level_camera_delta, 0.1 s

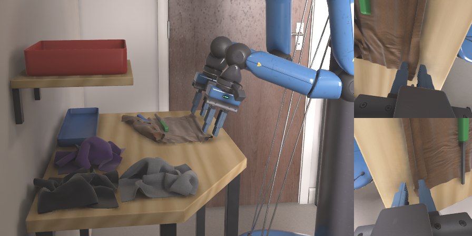R 70 373 1446, -34 94 -5, -93 -34 -13, 23. L 96 374 1232, -33 94 -4, 93 34 12, 22. Base. Camera 402, 0 27 96, 100 0 0

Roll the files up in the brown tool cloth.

R504495500500500500505 L504495500500500500506 B500500500
